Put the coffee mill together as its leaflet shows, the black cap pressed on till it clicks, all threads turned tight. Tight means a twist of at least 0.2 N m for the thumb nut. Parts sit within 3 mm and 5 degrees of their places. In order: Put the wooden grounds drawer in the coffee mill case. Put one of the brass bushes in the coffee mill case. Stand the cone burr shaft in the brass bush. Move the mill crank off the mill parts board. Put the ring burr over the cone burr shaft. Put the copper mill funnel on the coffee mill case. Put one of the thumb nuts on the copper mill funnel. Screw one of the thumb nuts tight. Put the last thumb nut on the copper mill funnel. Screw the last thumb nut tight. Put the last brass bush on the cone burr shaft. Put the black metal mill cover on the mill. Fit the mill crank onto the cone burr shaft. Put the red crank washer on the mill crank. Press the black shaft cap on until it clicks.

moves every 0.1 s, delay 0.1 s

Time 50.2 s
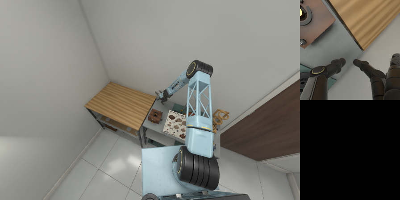C550 R538751463482590540461456581021t500476675i530622659m500520678r470621660e576589383

R522498500499480494500t500499500i500501499
R523498497497480494500i500501499
R524498494496481493500e492494500
R527497493496483492500
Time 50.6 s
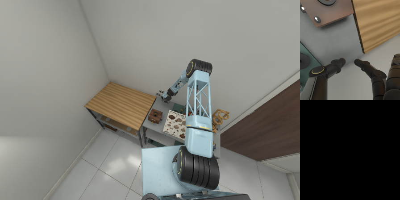C550 R548750462479592532434462565024t500475675i530623658m500523678r470624657e574586383

R529497492495484492500
R530496491494485492500e492495500
R529496491494487492500e493496500
R528496490494488492500e492496500
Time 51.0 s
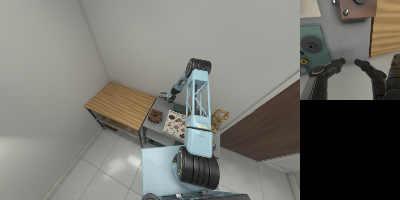C550 R561749459484596521417475550025t500475675i530623658m500523678r470624657e573584383

R526495491494490493500e492497500
R524494493495492493500e493497500
R521495494495493494500
R517496494496494495500
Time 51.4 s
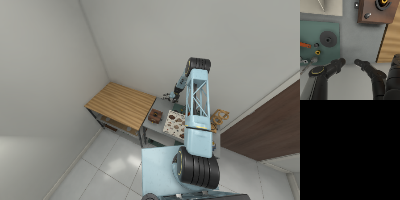C550 R572747455491599512408488538025t500475675i530623658m500523678r470624657e571582382

R513497496497496496500
R507497498498498498500
R503498499499499499500
hold
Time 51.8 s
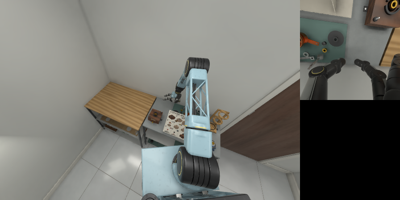C550 R577745453495600507406493533025t500475675i530623658m500523678r470624657e569582382

hold
R500500500
hold
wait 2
R501500500
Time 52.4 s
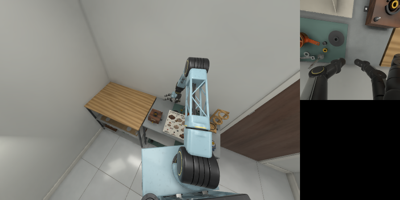C550 R577745453495600507406493533025t500475675i530623658m500523678r470624657e569581382

hold
hold
hold
R502500500
R507500500
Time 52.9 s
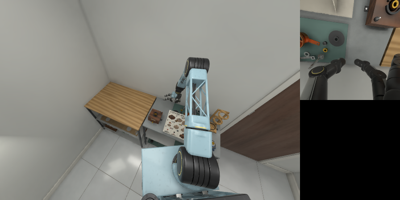C550 R578746453495600507406493533025t500475675i530623658m500523678r470624657e569582382

R517501501
R527502501
R538503502
R546503502
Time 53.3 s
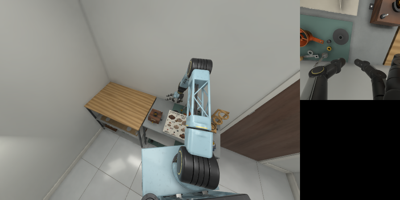C550 R586746454495600507406493533025t500475675i530623658m500523678r470624657e574583382

R550503503
R550503503
R548503503
R545503502
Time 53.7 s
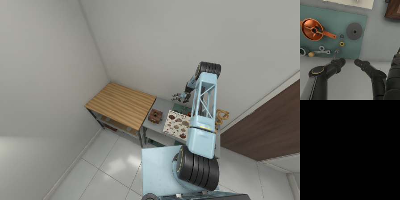C550 R607747455495600507406493533025t500475675i530623658m500523678r470624657e587588380

R539503501
R530503501
R517506501
R507509501
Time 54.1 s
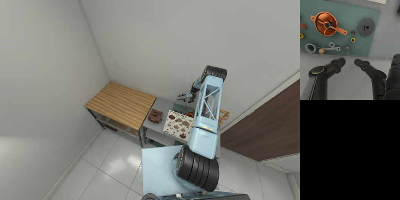C550 R622749456495600507406493533025t500475675i530623658m500523678r470624657e597593378

R501508500
R500505500
R500501500
hold
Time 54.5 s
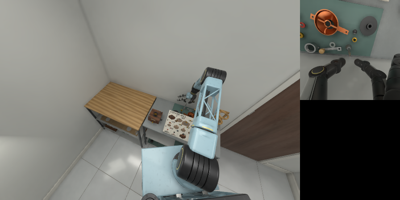C550 R623752456495600507406493533025t500475675i530623658m500523678r470624657e599597379

hold
R498502500500502499500
R497506500500503499500
R497514499500504500500
R499520499500505500500
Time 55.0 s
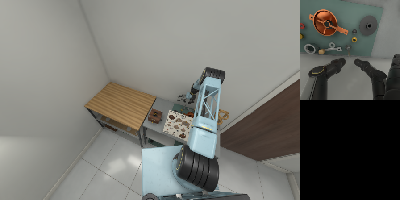C550 R622753456496600507407494535025t500475675i530623658m500523678r470624657e598597379

R499523499
R499521500
R499514499
R500507499
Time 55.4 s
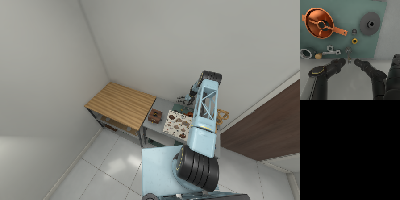C550 R622762456496600507408494540025t500475675i530623658m500523678r470624657e597604381

Re496501502
hold
hold
R500500500
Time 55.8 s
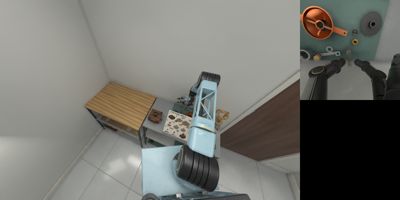C550 R622764456496600507408494539025t500475675i530623658m500523678r470624657e597606381

Rt500501500m500499500
R501500500t500504500m500495500
hold
R500500500t500504500m500495500
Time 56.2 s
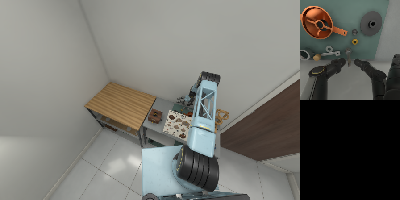C550 R622764456497600507408494539022t500476675i530623658m500522678r470624657e597606381

Rt500504500m500495500
Rt500504500m500495500
Rt500504500m500495500
Rt500504500m500495500
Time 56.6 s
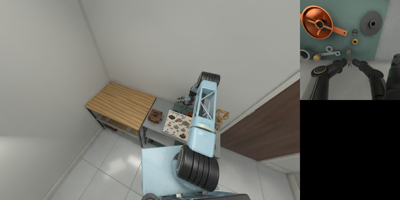C550 R622764456497600507408494539011t500481675i530623658m500515678r470624657e597606381

Rt500504500m500495500
Rt500499500m500495500
Rt500503499i500500499m500493497r500499501
Rt500508496i500497503m500486493r500495504
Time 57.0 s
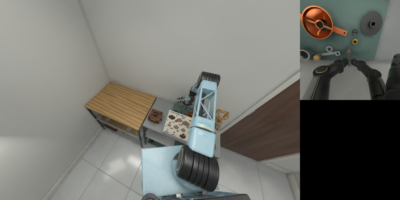C550 R622764456497600507408494539005t500483676i530623658m500512679r470624657e597606382

Rt500514494i500493506m500481490r500493506
Ri500492506m500483491r500493506
Ri500491506m500482491r500492506
Ri500493505r500492506
